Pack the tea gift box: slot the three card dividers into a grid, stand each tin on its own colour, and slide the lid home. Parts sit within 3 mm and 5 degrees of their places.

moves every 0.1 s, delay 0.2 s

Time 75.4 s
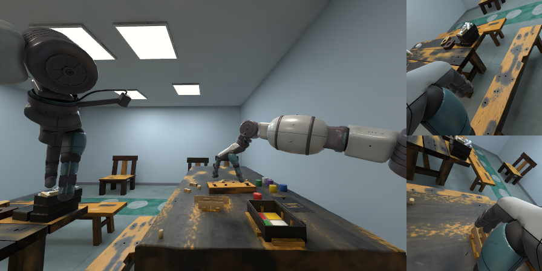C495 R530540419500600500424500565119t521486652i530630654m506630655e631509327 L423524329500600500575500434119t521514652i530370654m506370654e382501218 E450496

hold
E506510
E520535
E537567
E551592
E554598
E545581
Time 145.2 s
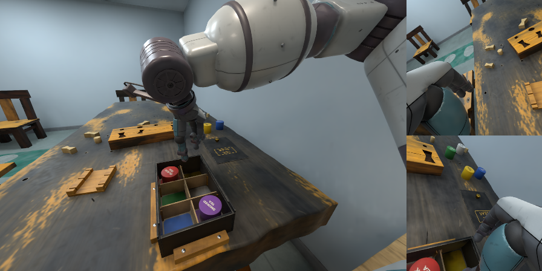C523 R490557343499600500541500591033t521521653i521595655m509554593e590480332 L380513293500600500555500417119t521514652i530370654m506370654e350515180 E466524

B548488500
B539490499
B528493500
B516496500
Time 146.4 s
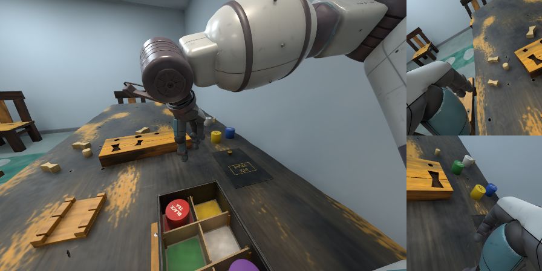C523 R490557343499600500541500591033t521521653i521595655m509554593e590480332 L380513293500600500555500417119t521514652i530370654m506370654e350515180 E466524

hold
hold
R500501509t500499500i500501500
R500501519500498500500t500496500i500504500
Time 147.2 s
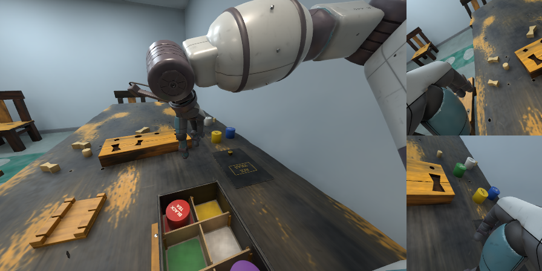C523 R490557350500600500537500593039t521517653i521599655m509554593e593482333 L380513293500600500555500417119t521514652i530370654m506370654e351515180 E466524

R502502551501481501500
R502502551501480501500
R501502550501480501500
R501502550501480501500e515523504
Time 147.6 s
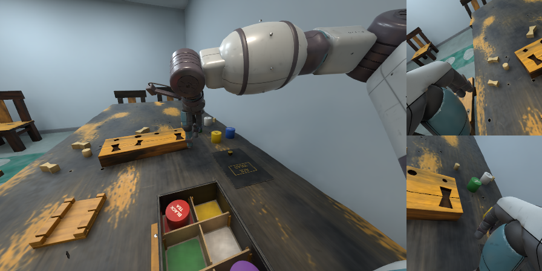C523 R490558370500600499515501599045t521513653i521603655m509554593e601492335 L380513293500600500555500417119t521514652i530370654m506370654e350515180 E466524

R501502550501481501500e512522505
R501502551501481501500e509520505
R501502551501480501500e505517505
R501502551501480501500e501515506
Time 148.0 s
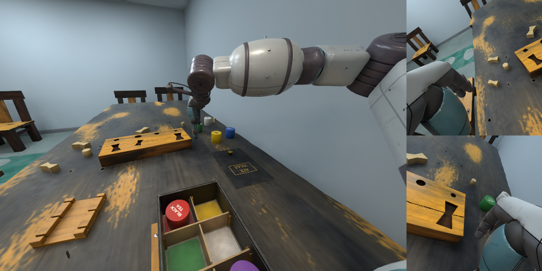C523 R490558390500600499487501599045t521513653i521603655m509554593e607500337 L380513293500600500555500417119t521514652i530370654m506370654e350515180 E466524

R500501550501481501500e497514508
R500501550501481501500
R501502551501480501500
R501502551501480501500
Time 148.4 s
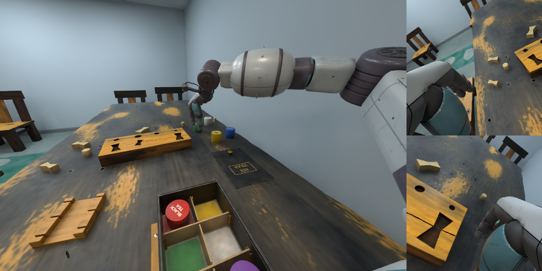C523 R491559411501600499460501592045t521513653i521603655m509554593e607506339 L380513293500600500555500417119t521514652i530370654m506370654e350515180 E466524

R500502551501481501500
R500502551501481501500
R501502552500481501500
R501504551501483501500
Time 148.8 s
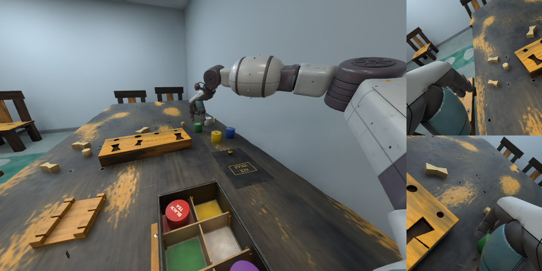C523 R491560429501600499439501579045t521513653i521603655m509554593e600510344 L380513293500600500555500417119t521514652i530370654m506370654e350515180 E466524

R500509548501488500500
R500515541501494500500
R500518527501498500500
R500518513
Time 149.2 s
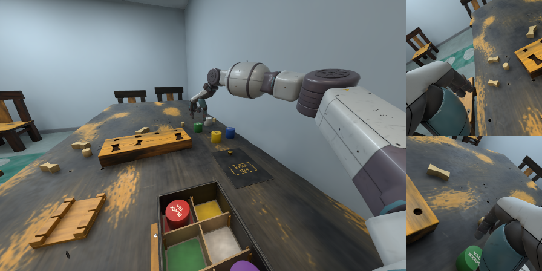C523 R491561453500600499420501560045t521513653i521603655m509554593e584516352 L380513293500600500555500417119t521514652i530370654m506370654e350515180 E466524

R501511504
hold
hold
hold
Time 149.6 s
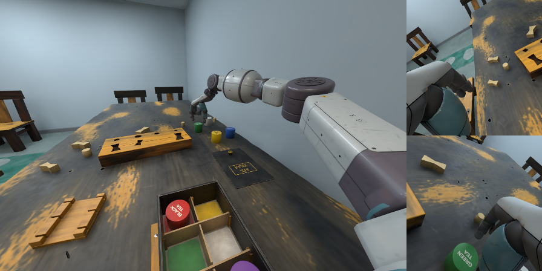C523 R491568461500600499419500558045t521513653i521603655m509554593e577521355 L380513293500600500555500417119t521514652i530370654m506370654e351515180 E466524

R499501500
R499502499
R499504498
R499505498
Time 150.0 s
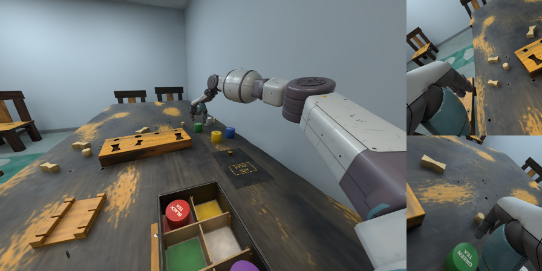C523 R491568461500600500419500558045t521513653i521603655m509554593e577521355 L380513293500600500555500417119t521514652i530370654m506370654e350515180 E466524

R498506498
R498506498
R499506499
R500505500
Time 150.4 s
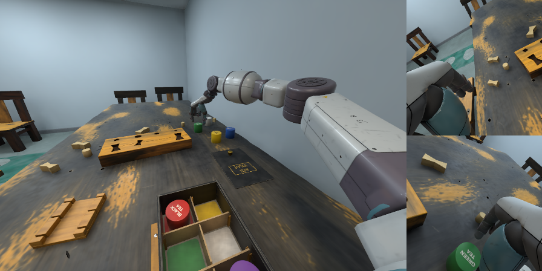C523 R491570460500600500419500558045t521513653i521603655m509554593e578521355 L380513293500600500555500417119t521514652i530370654m506370654e350515180 E466524

R500506500
R500506500
R500505500
hold
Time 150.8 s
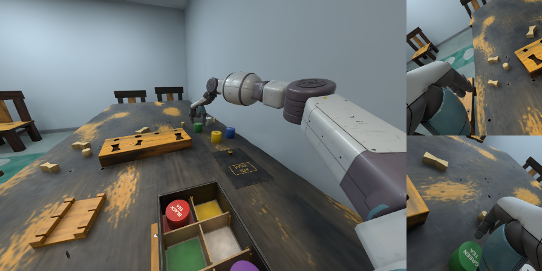C523 R490572460500600500419500558045t521513653i521603655m509554593e578522355 L380513293500600500555500417119t521514652i530370654m506370654e350515180 E466524

hold
hold
Rt500505500i500497500
Rt500509500i500494500
Rt500511500i500491500
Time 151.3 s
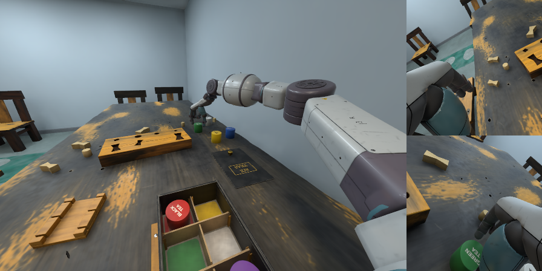C523 R490574460500600500419500558045t521513653i521603655m509554593e579523355 L380513293500600500555500417119t521514652i530370654m506370654e350515180 E466524

Rt500511500i500490500
Rt500499500i500499500
Rt501502499i501496499m500500499
Rt501506499i501492499m500500496
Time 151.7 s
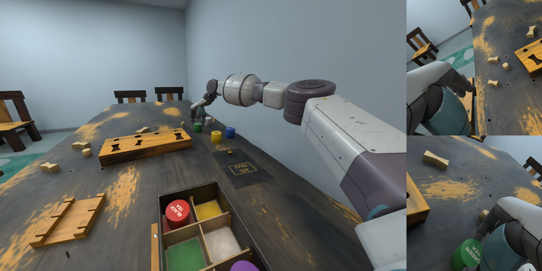C523 R490574460500600500419500558032t521522653i521596655m509554593e579523355 L380513293500600500555500417119t521514652i530370654m506370654e350515180 E466524

Rt500510499i501490499
R500498500t500509499m500500496
R500493500t500511499i501489499m500500496
R499486500m500500496
R499478500t501511499m500500496
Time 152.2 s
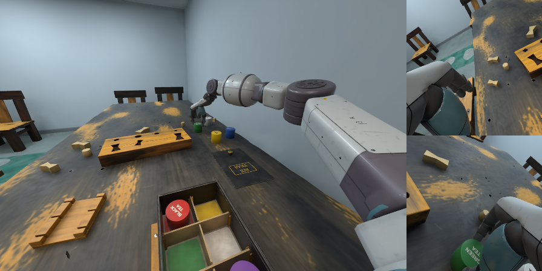C523 R490574460500600500419500558031t521522653i521594655m509554589e579523355 L380513293500600500555500417119t521514652i530370654m506370654e350515180 E466524

R499469497
R499459491m500500496
R497457479e511483493
R496465463m500501497
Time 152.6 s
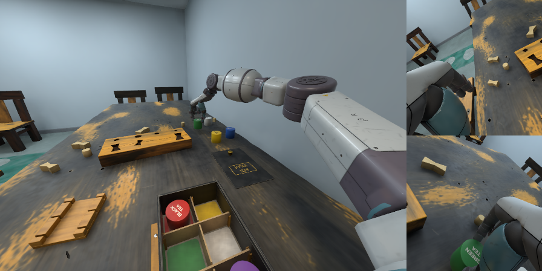C523 R490565459500600500419500558031t521522653i521594655m509554584e578519354 L380513293500600500555500417119t521514652i530370654m506370654e350515180 E466524

R495478452
R495489446m500501498
R495497444
R494500443
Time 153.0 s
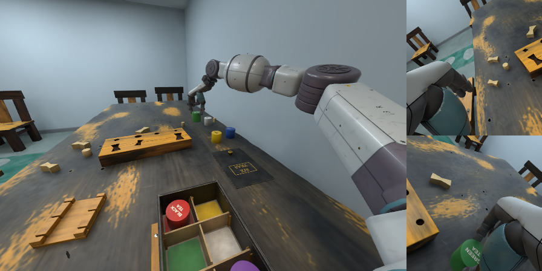C523 R488551446500600501419500559031t521523653i521594655m509555580e587512350 L380513293500600500555500417119t521514652i530370654m506370654e350515180 E466524

R493500443
R493500443
R494500443499499500500
R494500443e521502490
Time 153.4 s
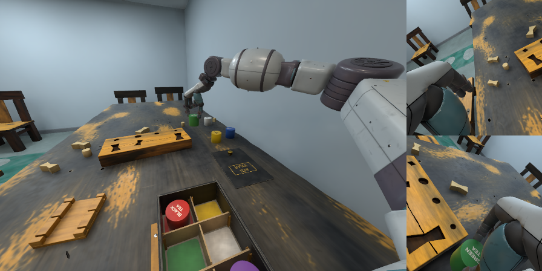C523 R486550423500600501419500559032t521523653i521594655m509555579e601509344 L380513293500600500555500417119t521514652i530370654m506370654e350515180 E466524

R494500443
R494501443
R494500443
R493500443
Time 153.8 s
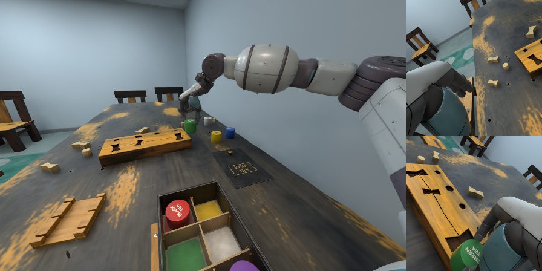C523 R484550399500600501419499558032t521523653i521594655m509555579e610509339 L380513293500600500555500417119t521514652i530370654m506370654e350515180 E466524

R493499443
R494500443499499500500e507499495
R494500443
R494500444
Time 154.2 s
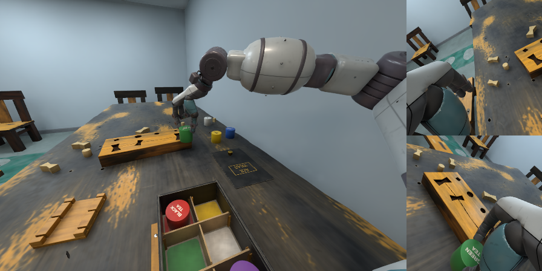C523 R481550375500600501419500558032t521523653i521594655m509555579e615507335 L380513293500600500555500417119t521514652i530370654m506370654e350515180 E466524

R493499443
R493499443
R494499445e496489498
R495499449
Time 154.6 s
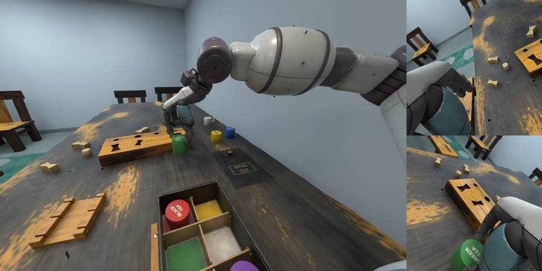C523 R479550352500600501418499558032t521523653i521594655m509555579e616505333 L380513293500600500555500417119t521514652i530370654m506370654e350515180 E466524

R495500457
R496500467
R497500479
R499500491
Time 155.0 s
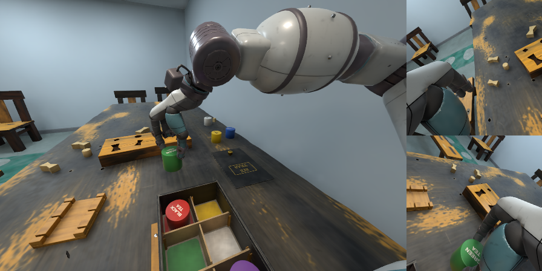C523 R477550331500600501418499558032t521523653i521594655m509555579e613499332 L380513293500600500555500417119t521514652i530370654m506370654e350515180 E466524

R500500499499500501500
hold
hold
R500499500 B497501500
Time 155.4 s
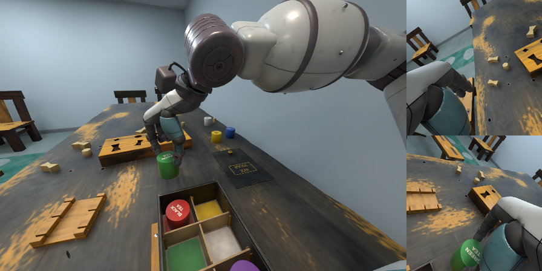C523 R476550325500600501418500558032t521523653i521594655m509555579e612497332 L380513293500600500555500417119t521514652i530370654m506370654e350515180 E466524

B487503500
B473507500
B458510500
B447513499
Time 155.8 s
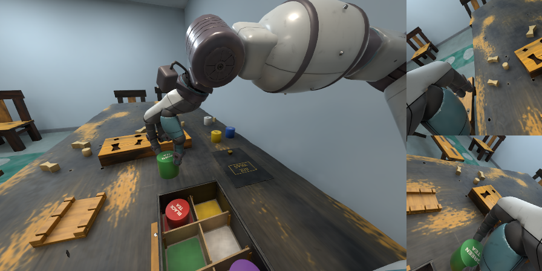C524 R476550325500600500418500558032t521523653i521594655m509555579e613497330 L380513293500600499555500417119t521514652i530370654m506370654e351514179 E466524

B442514499
B442514499
B448512500
B458510500
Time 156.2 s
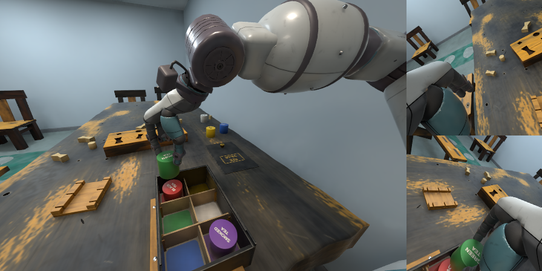C523 R476550325500600500418500558032t521523653i521594655m509555579e614497328 L380513293500600499555500417119t521514652i530370654m506370654e352515177 E466524

B472507500
B487503500
hold
hold
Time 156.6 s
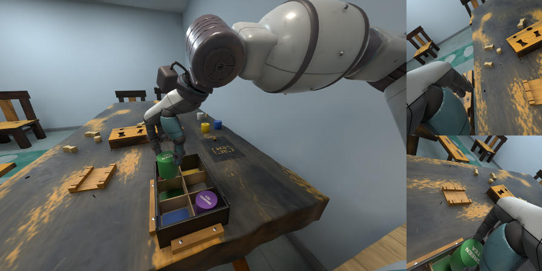C523 R476550325499600501418499558032t521523653i521594655m509555579e612497333 L380513293499600500555501417119t521514652i530370654m506370654e350515181 E466524

hold
hold
hold
hold
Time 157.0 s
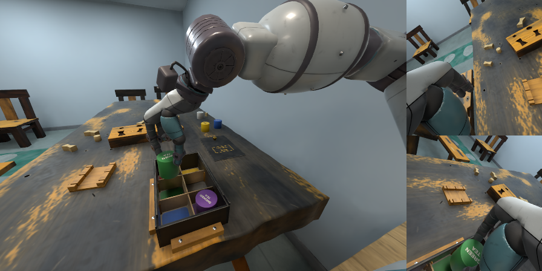C524 R476550325500600500418500558032t521523653i521594655m509555579e613497330 L380513293500600499555500417119t521514652i530370654m506370654e351515179 E466524

hold
hold
hold
hold
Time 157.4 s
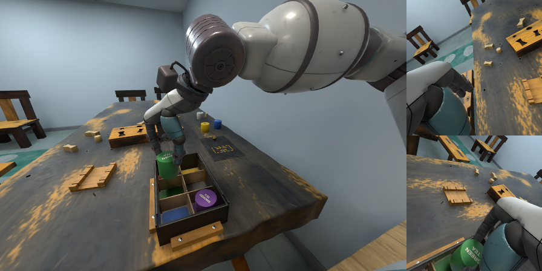C523 R476550325499600500418499558032t521523653i521594655m509555579e612497332 L380513293500600500555500417119t521514652i530370654m506370654e350515181 E466524

R500507498
R500516497
R500527499
R500532500500501499500
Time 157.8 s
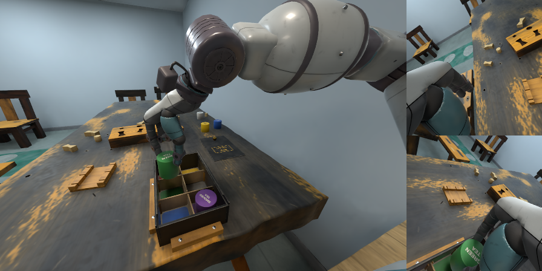C523 R476551325499600500418499558032t521523653i521594655m509555579e612497332 L380513293500600500555500417119t521514652i530370654m506370654e350515180 E466524

R500529500
R500522499e497508506
R500512499
hold
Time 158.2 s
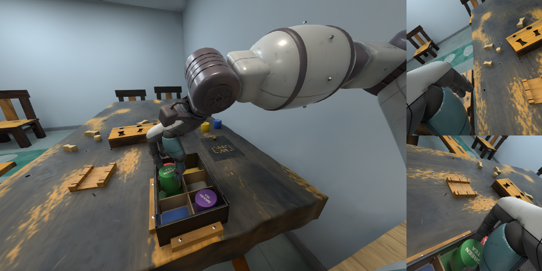C523 R476563325500600500419500558032t521523653i521594655m509555579e611499333 L380513293500600500555500417119t521514652i530370654m506370654e350515180 E466524

hold
hold
R500500500
R500502500
R500505500
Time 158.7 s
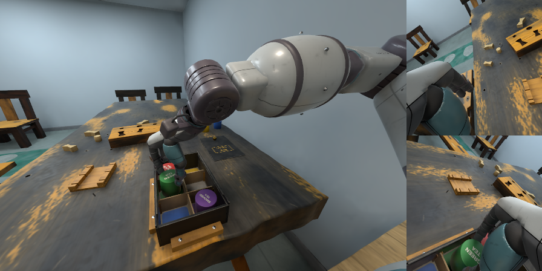C523 R476566325500600500419500558032t521523653i521594655m509555579e610501335 L380513293500600500555500417119t521514652i530370654m506370654e350515180 E466524

R500506500
R500506500
R500506500
R500506500
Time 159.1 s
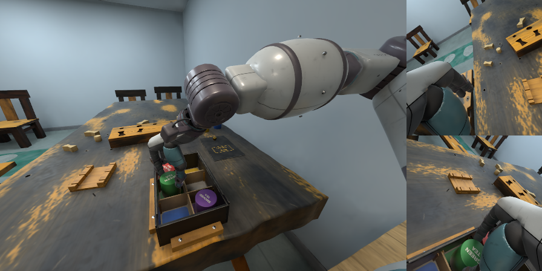C523 R476568325500600500419500559032t521523653i521594655m509555579e610501335 L380513293500600500555500417119t521514652i530370654m506370654e350515180 E466524

R500505500
R500505500
R500506500
R500506500
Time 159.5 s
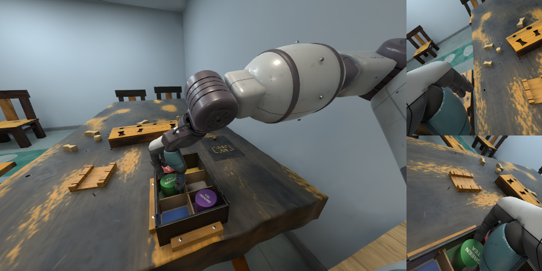C523 R476570325500600500419500559032t521523653i521594655m509555579e610502336 L380513293500600500555500417119t521514652i530370654m506370654e350515180 E466524

R500506500
R500505500
R500503500
hold
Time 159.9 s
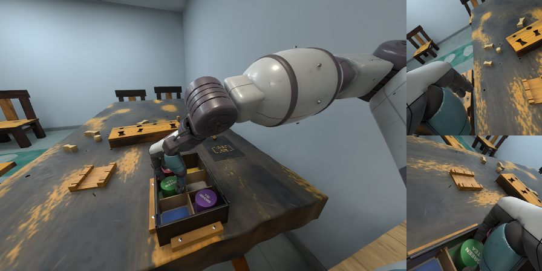C523 R476573325500600500419500558032t521523653i521594655m509555579e610503336 L380513293500600500555500417119t521514652i530370654m506370654e350515180 E466524

hold
Rt500509499i501490499
Rt500504499i500495499
Rt500499500i500499500
Ri500501500
Rt500499500
R500497500t500498500i500501500
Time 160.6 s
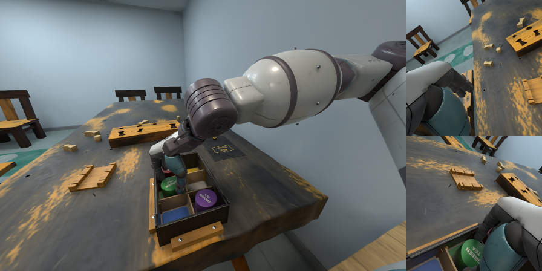C523 R476573325500600500419500559032t520523653i521595655m509555579e609503336 L380513293500600500555500417119t521514652i530370654m506370654e350515180 E466524

R500491500
R500481500t501498500
R500472501m500500501e504494495
R503472515t501500500i500499500m500499507
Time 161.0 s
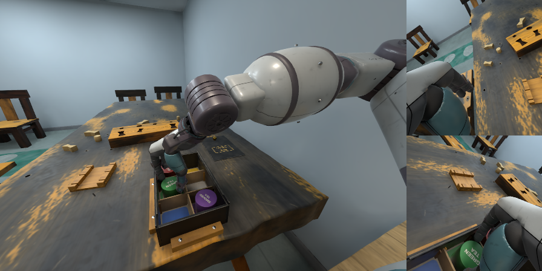C523 R476571325500600500419500559035t520521653i521596655m509555579e610502336 L380513293500600500555500417119t521514652i530370654m506370654e350515180 E466524

R506477535m500498509
R510487550m500499509
R511494555500499500500m500500507
R511499556
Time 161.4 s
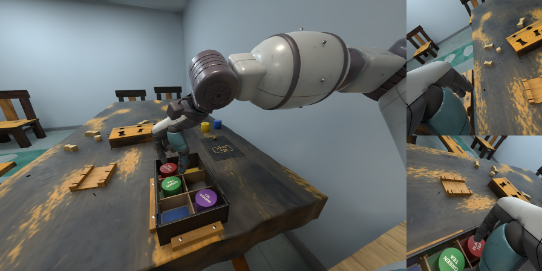C523 R478560334500600500419500558034t521521653i521596655m509554586e613502334 L380513293500600500555500417119t521514652i530370654m506370654e350515181 E466524

R511500556500498500500e509519502
R511501556500498500500m499501501
R511501557501498500500
R511501556501498500500m500500501
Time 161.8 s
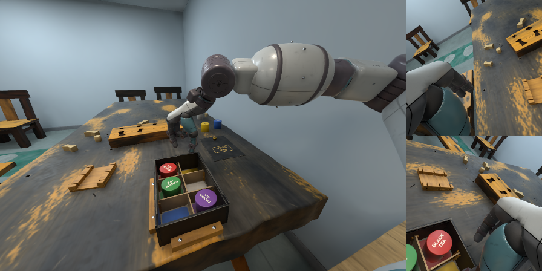C523 R481559354500600499418501557034t521521653i521596655m509554592e619509333 L380513293500600500555500417119t521514652i530370654m506370654e350515180 E466524

R511501556501497500500
R511500556501497500500
R511500556501497500500e493506507
R511500555501497500500e491506508
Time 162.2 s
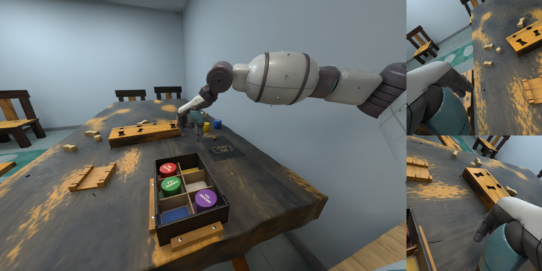C523 R487560380500600499415501553034t521521653i521596655m509554593e619513335 L380513293500600500555500417119t521514652i530370654m506370654e350515180 E466524

R511501555500497500500e488504509
R510501556501497500500e485502510
R510500556501497500500
R511500556501497500500
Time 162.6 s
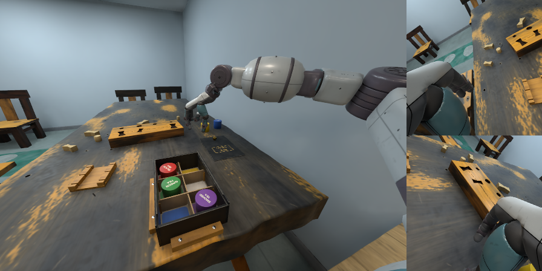C523 R491559403500600499413501549034t521521653i521596655m509554593e615515338 L380513293500600500555500417119t521514652i530370654m506370654e350515180 E466524

R511500555
R511501555501499500500
R511501556501499500500
R511501556501499500500
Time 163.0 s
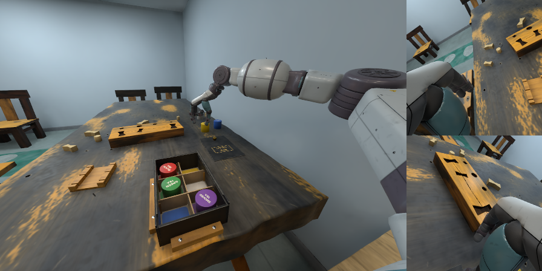C523 R496559427500600499411500546034t521521653i521596655m509554593e606515343 L380513293500600500555500417119t521514652i530370654m506370654e350515180 E466524

R510502555501499500500
R509506551
R508513545501500499500
R506519532
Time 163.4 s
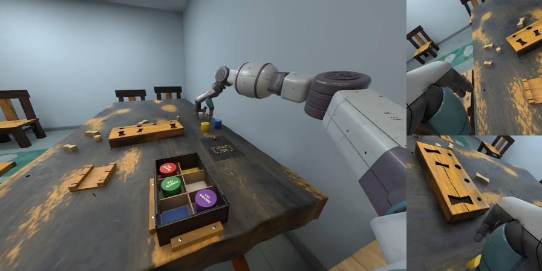C523 R500560450499600499410500544034t521521653i521596655m509554593e592517350 L380513293500600500555500417119t521514652i530370654m506370654e350515180 E466524

R503521517
R502515506
hold
hold
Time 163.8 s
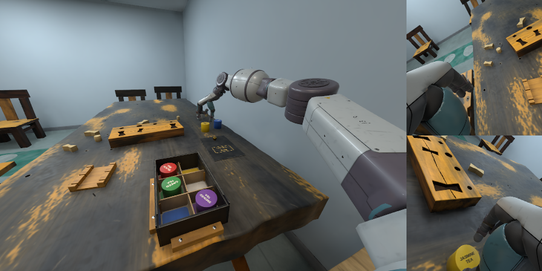C523 R502568461500600499410500544034t521521653i521596655m509554593e580522354 L380513293500600500555500417119t521514652i530370654m506370654e351515180 E466524

hold
hold
hold
R500501500t500498500i500501499
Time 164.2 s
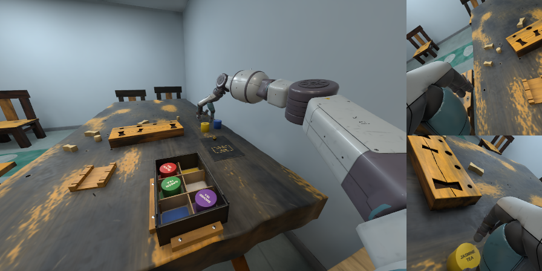C523 R502568461500600500410500544034t521521653i521596655m509554593e580522355 L380513293500600500555500417119t521514652i530370654m506370654e350515180 E466524

R499503499t500495500i500505499
R498505497t500493500i500507500
R498506497t500494500
R498505498i500503500
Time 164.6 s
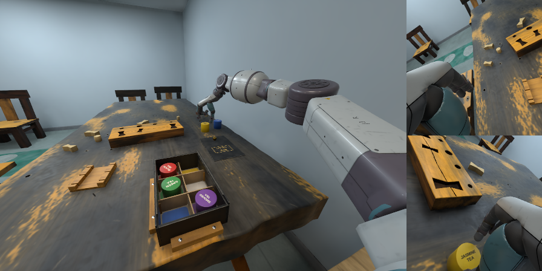C523 R502569461500600500410500544038t521518653i521599654m509554593e580522355 L380513293500600500555500417119t521514652i530370654m506370654e350515180 E466524

R499505499
R499506500
R500506500
R500506500
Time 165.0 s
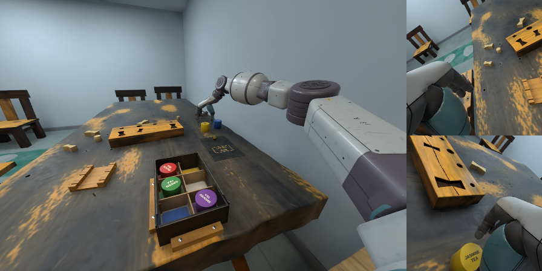C523 R501571460500600500410500544045t521513653i521603654m509554593e581523355 L380513293500600500555500417119t521514652i530370654m506370654e350515180 E466524

R500506500
hold
R500502500
hold
